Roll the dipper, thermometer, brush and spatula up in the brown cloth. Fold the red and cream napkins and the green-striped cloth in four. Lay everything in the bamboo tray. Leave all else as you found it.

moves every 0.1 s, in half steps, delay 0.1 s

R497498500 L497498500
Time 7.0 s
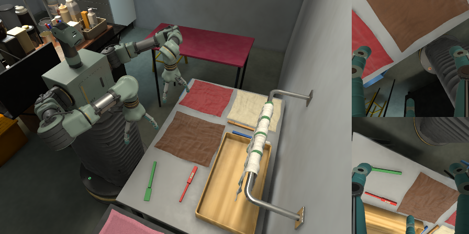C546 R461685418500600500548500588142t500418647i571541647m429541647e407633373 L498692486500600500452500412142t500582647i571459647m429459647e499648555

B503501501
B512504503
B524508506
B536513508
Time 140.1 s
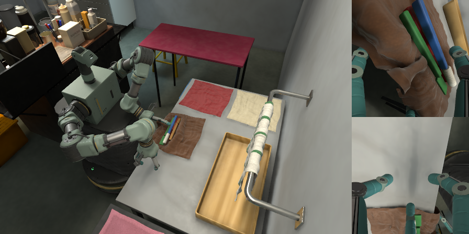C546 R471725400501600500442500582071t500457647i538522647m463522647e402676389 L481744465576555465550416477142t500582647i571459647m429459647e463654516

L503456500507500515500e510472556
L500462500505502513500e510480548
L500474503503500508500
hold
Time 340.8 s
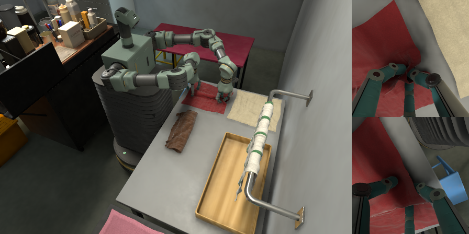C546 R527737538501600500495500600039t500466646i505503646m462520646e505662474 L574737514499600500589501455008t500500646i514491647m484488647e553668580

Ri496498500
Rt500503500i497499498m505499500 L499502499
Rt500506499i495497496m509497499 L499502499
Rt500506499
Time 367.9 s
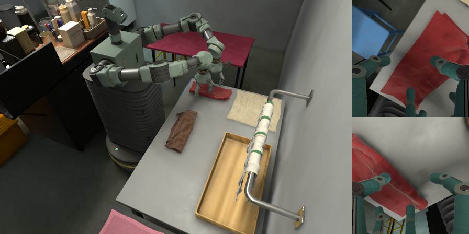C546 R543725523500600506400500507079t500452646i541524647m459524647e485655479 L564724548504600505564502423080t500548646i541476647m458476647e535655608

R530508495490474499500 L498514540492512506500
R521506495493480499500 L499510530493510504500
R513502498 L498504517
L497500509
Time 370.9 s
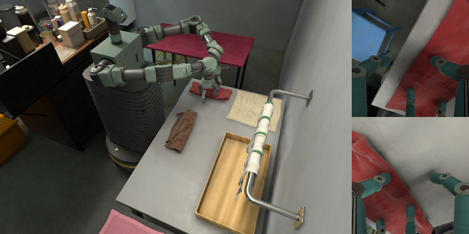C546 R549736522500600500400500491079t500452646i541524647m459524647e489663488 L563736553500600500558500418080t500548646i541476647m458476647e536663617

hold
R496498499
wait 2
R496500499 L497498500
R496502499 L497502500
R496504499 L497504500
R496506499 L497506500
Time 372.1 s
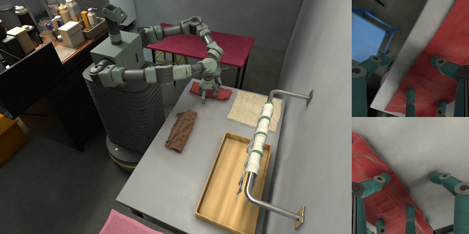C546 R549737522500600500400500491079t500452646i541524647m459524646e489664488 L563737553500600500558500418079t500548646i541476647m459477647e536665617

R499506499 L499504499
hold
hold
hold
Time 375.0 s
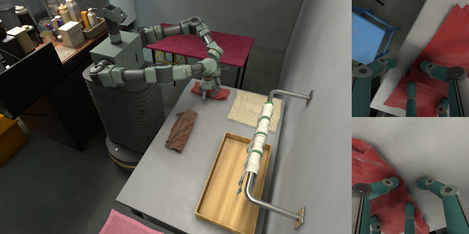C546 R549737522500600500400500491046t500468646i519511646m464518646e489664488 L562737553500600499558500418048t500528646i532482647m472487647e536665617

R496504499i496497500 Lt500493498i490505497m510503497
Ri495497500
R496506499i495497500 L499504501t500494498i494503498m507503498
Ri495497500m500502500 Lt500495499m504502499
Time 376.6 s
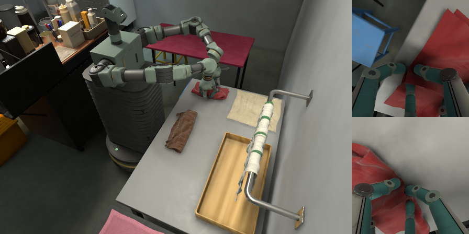C546 R549738522500600501400500491027t500473645i497498643m470516645e489664488 L563738552501600499558499418016t500515644i516491644m488493644e536665617

R497504497t500504499i497498499m505499499 Lt500497500
R497504497t500504499m504499499 L497504500
R499504499i498499500 Li499501500
R499506499t500503500i498499500m503499500 L496504502t500498499m502501499
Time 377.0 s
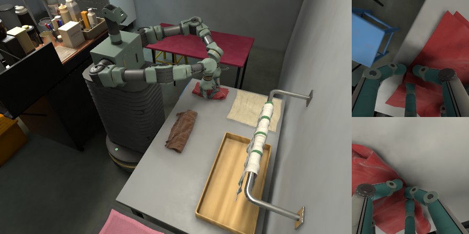C546 R550738523500600500400500491024t500476645i494496642m475513644e489665488 L563738552500600499558499418012t500513644i515491643m489494643e536665617

Rt500503500 L494504500i498501500m502501499
R497504500t500503500
Rt500503500m502500500 L496504499t500498500
R497506500m502499500
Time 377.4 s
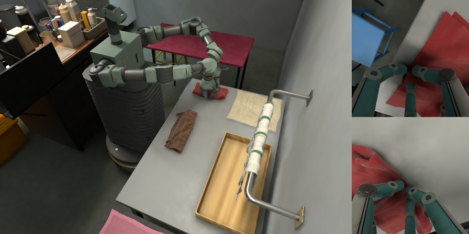C546 R550738523501600500400501491021t500479644i492495642m477512644e489665489 L562738552500600499558499418010t500512643i513492643m490495643e536665616

Rt500502500m502499500 L497504497
R497504500t500502500m502499500 Lm502501500
L496504499
R497506500 L496504499t500499501
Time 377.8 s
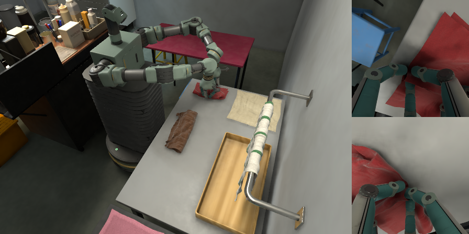C546 R550738523501600500400501491019t500481644i492495642m479512644e489665489 L562738551501600499558499418009t500510643i513492643m490494643e536665616

R496506502m502499500 L494504497i499501500
R497506503t500501500
Rt500501500 L494504497500500503500t500499500i498501500m502502499
R497506503503500500500 L496504499499500501500t500499500m503503499
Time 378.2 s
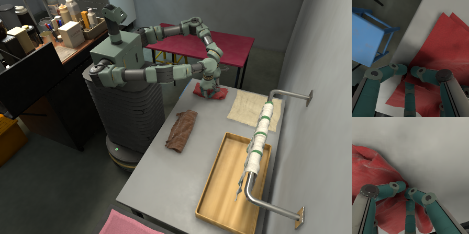C546 R550738523500600500400500491018t500482644i492496642m480512644e489665489 L562738551501600500558499418008t500509644i513492644m491493644e536665616

Rt500501500 L496504499497500503500i497501499
R497504503504500498500 L496504499
L497504497497500503500t500499500
R497504503504498498500 L497504497497500503500i497502499
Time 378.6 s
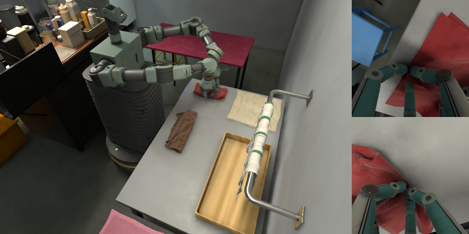C546 R550738524501600501400501491016t500483644i492496642m481511644e489665489 L562738551500600498558499418007t500509644i513492644m492493644e536666616

L497504497496500502500
R499506501504500498500 L494502497496500502500
R497504503504500498500 L494504497496500502500t500498500
R497504503504500498500 L494504497497500503500
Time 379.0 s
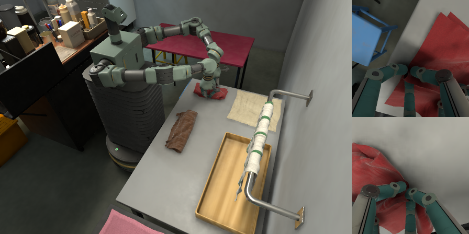C546 R551738524502600503400502491016t500483644i491497642m482511644e489665488 L562738551499600496558498419007t500509644i513493644m492493644e536666617

R497504503504500498500 L496504496497500503500
R497504503504500498500 L496504496497500503500m503504499
R497504503504500498500 L494504497496500502500
R497506503506500500500 L496504499496500502500
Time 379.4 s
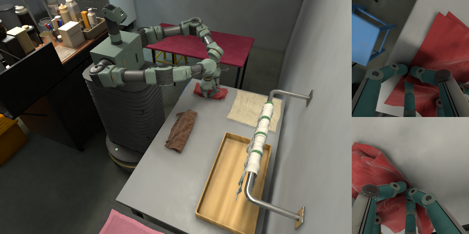C546 R551738525503600505400504491016t500483644i491497642m482511644e489666486 L562738550498600494558497419007t500509644i513493644m492493644e536667617

L496504499496500502500i496502498m503504498
R497504503504500498500 L497504497497500503500t500497499
R497504503504500498500 L496504496497500503500i496502499
R499504504 L496504496497500503500
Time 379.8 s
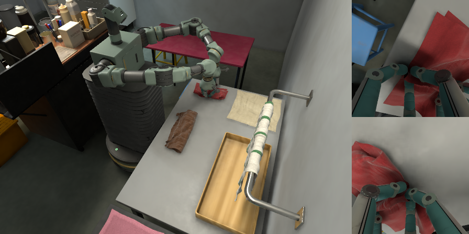C546 R551738525504600507400504491015t500483643i491497642m482511644e489666485 L561738550497600492558495419006t500509644i513493644m493493644e536667619

R500504503504500498500 L496504496496500502500
L494504497496500502500
R497504503504500498500 L494502497494500503500
R497504503
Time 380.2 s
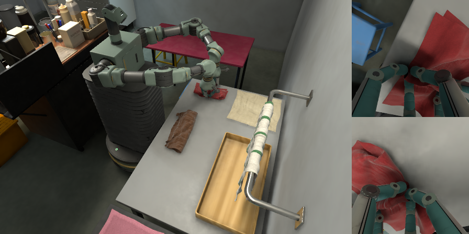C546 R551738525505599509401506491015t500483643i491497642m482511644e488667484 L561738549496599490558494419006t500509645i512493644m493493644e536668619

R497504503506500500500 L496504496
L496504496497500503500
hold
hold
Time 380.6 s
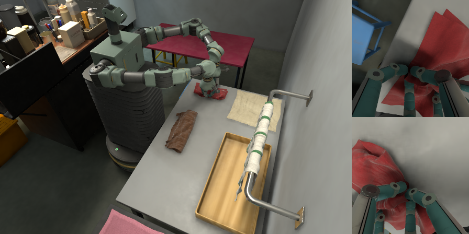C546 R551738526506599512401507492016t500483643i491497642m482511644e488667483 L561738549495599488558493419006t500509645i512493644m492493644e536668620

hold
hold
R497506500
hold
hold
R496504502
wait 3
Rt500503500i498497498m503498499 Lt500494497i494503497m507506496
Ri497496497 Li493504497
Rt500503499m504497498
Rt500503499
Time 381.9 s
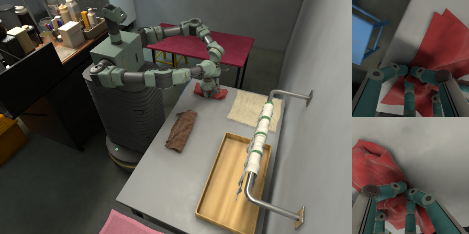C546 R551738526506599512401507492015t500484644i490496641m483510643e488667483 L561738549494599487558493419005t500509645i511494644m493493644e536669620

Lt500493497m507507496
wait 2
R497502500 L497500500
R496500499 L497498500i493504496m508507495
R496494499 L499494501
R494488497 L499488501i492504496
R494480497 L499480504
R496474496501500499500 L499474504
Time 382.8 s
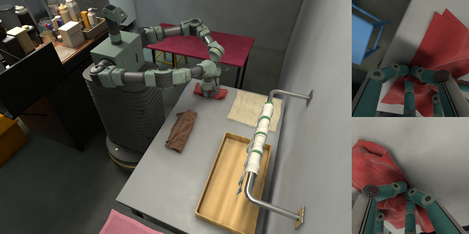C546 R551738526505599512401506491015t500484644i490496641m483510643e488667483 L561737549494599488558493419004t500509645i510495643m493494645e536668620

R496470496t500504499 L499472504
R496470496 L499470504
R494472497 L499472504
R493472499m504498499 L499472504
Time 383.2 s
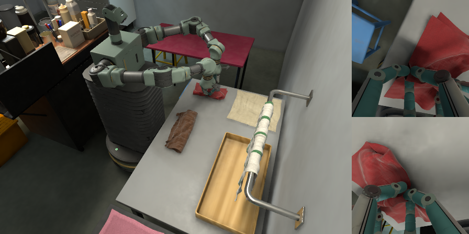C546 R551734525506599513401507492015t500484644i490496641m483510643e487664482 L561733550494599487558493419003t500509645i510495643m493494645e535666621

R493472499 L497472503
R493470499 L497472503
R493472499t500504498 L496472504
R493472499 L496472504
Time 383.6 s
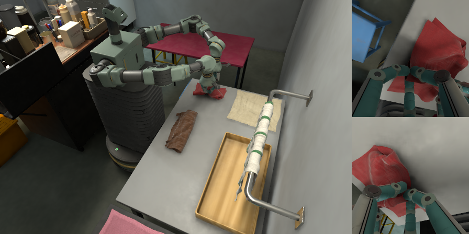C546 R550729525506599513401507491015t500484644i490496640m484510643e487662481 L561729550494599487558493419003t500509645i510495643m493494645e535664622

R493474502 L496474504
R493476502 L496476502
R493482502 L496482502
R494486500 L494486500
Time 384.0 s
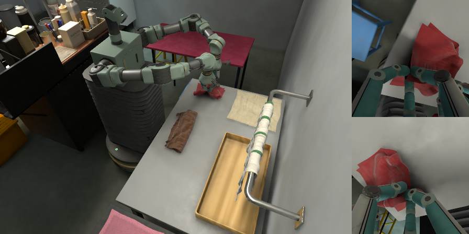C546 R550726526506599513401507491014t500484644i490496640m484510643e486659481 L561726551494599487558493419003t500509645i510495643m493494645e535662622

hold
hold
L497496500
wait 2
R496488499 L497488500
R496480502 L496480502
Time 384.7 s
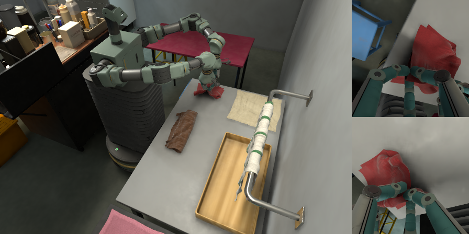C546 R550725526506599513401507492014t500484644i490496640m484510643e486658481 L561724551494599487558493419003t500509645i510495643m493494645e534661623

R493466504 L494466506
R490456507 L492458509
R485450510 L486452512
R481448515 L482452516
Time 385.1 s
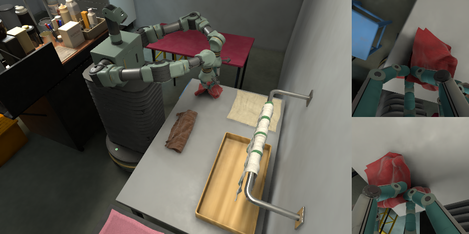C546 R549721526506599513401507492014t500485644i490496640m484510643e486656482 L561721552494599487558493419003t500509645i510495643m493494645e534659623

R475454518 L475458520
R472464521 L471466525
R462472525 L463474528
R457478531 L454480531
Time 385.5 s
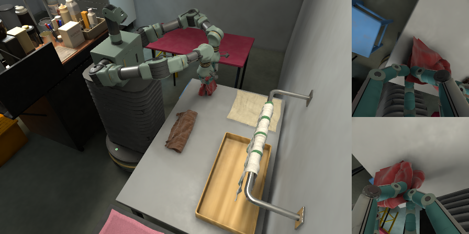C546 R546714529506599513401507491014t500485644i490496640m484510643e484651482 L558714555494599487558493419003t500509645i510495643m493494645e532655627

R447482535 L447484535
R442484538 L442486538
R439488538 L440488540
R437490540 L439490538
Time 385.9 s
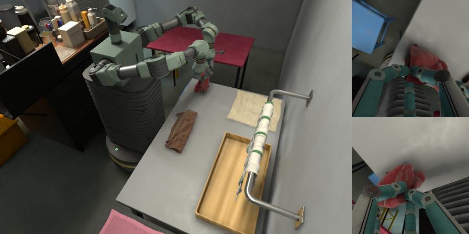C546 R539711534506599513401507492014t500485644i490496640m484510643e483647480 L550712560494599487558493419003t500509645i510495643m493494645e530654634

R440492537 L442492535
R442496535 L443496534
R443498534 L443498534
R442498535 L443498534
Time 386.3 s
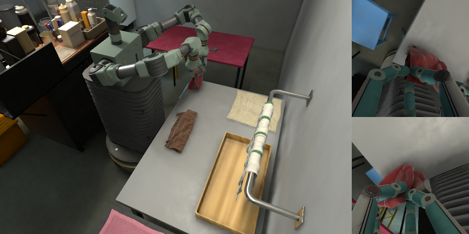C546 R530710540506599513401507492014t500485644i490496640m484510643e481645479 L541711567494599487558493419003t500509645i510495643m493494645e527655642

R440500534 L441498533
R440500534 L443500531
R441500533 L443500531
R443500531 L443502531
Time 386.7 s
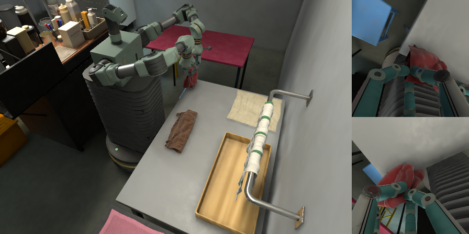C546 R521710546506599513401507492014t500485644i490496640m484510643e481643479 L532711572494599487558493419003t500509645i510495643m493494645e524656649

R441502530 L444502530
R443504528 L444504530
R444508527 L446508528
R447514527 L447514524
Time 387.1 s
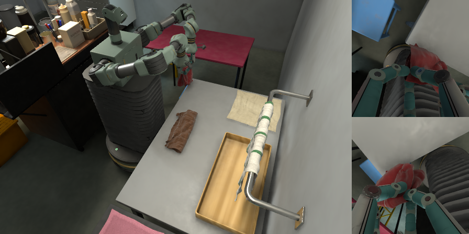C546 R512711551506599513401507492014t500485644i490496640m484510643e480642480 L524712577494599487558493419003t500509645i510495643m493494645e521657654

R451520522 L452518521
R458522518 L459522517e489508520
R468520514 L468518514e492508514
R475516509 L476514511e493506513
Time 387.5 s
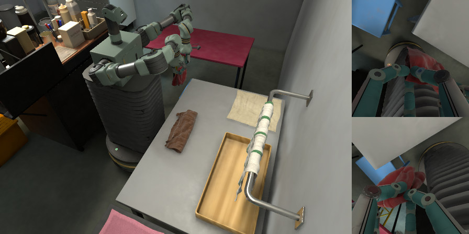C546 R504714555506599513401507492014t500485644i490496640m484510643e481643481 L516715581494599487558493419003t500509645i510495643m493494645e519659658

L485508505
R490504502
hold
hold
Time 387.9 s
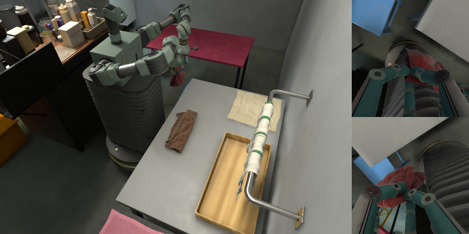C546 R502716556506599513401507491014t500485644i490496640m484510643e482644482 L514717582494599487558493419003t500509645i510495643m493494645e518660659

hold
hold
hold
hold
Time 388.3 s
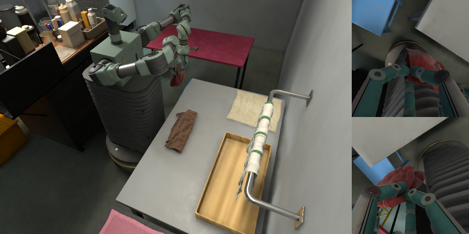C546 R502716556506599513401507491014t500485644i490496640m484510643e482644482 L514717582494599488558493419003t500509645i510495643m493494645e518660659

hold
hold
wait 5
R500492497 L500492497499500499500
R504488493499500499500 L506488494
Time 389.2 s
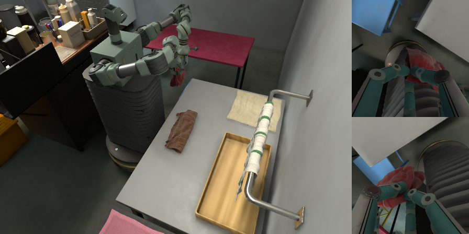C546 R502716556506599513401507491014t500485644i490496640m484510643e482644482 L514717582494599488558493419003t500509645i510495643m493494645e518660659

R511480488497500497500 L511480488498500496500
R517474483498500496500 L518474484498500496500
R525470480497500494500 L525470480497500494500
R532468475498500493500 L532468475497500494500
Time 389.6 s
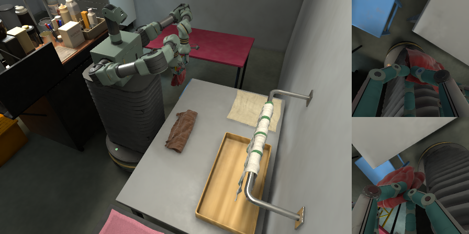C546 R504713555507599512401508491014t500485644i490496640m484510643e481643481 L516714581496599487558492419003t500509645i510495643m493494645e518659659

R538470475497500492500 L538470475497500492500
R543476475497500492500 L542474476497500492500
R546480475496500490500 L545480476496500490500
R547484476496500490500 L547484476496500490500
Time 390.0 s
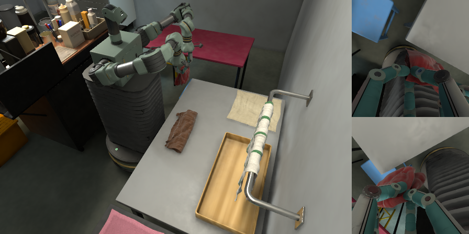C546 R510709551511599510401512491014t500485644i490496640m484510643e479640480 L522710577499599485558488419003t500509645i510495643m493494645e520657656

R549486475496500490500 L549486475496500490500
R549488475496500490500 L550488476496500490500
R552490475496500490500 L552490475496500490500
R552492475496500490500 L552492475496500490500
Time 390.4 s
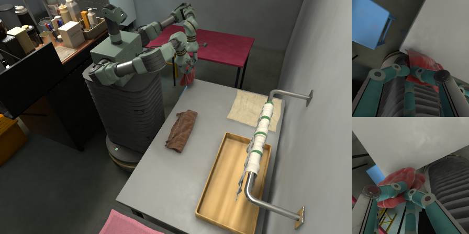C546 R519707547516598508402517491014t500485644i490496640m484510643e479638480 L531708573504598482557483420003t500509645i510495643m493494645e521656653

R552492475496500490500 L552492475496500490500
R552494475496500490500 L552494475497500489500
R550496473494500489500 L550496473497500489500
R550498473494500489500 L550498473495500487500e511496477
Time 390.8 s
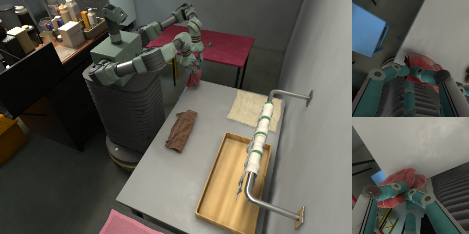C546 R528707543521598505403521490014t500485644i490496640m484510643e479638480 L540707569509598480556478420003t500509645i510495643m493494645e523656650

R550498473495500487500 L552498475494500489500
R552498475495500487500 L552498475494500489500
R552500475497500489500 L552500475494500489500
R552502475496500490500 L552500475494500489500
